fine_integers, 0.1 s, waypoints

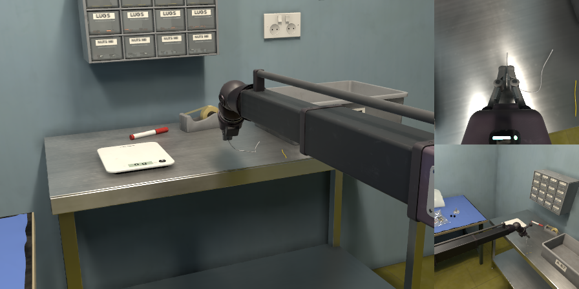R 825 -788 825, 38 -60 -70, -84 -54 0, 0. Camera 300 387 1170, 41 -87 -28, -91 -42 -3
82501,-78790,82508,22782,-12458,9541,0

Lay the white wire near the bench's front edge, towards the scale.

82504,-75865,82111,23051,-12603,9142,0
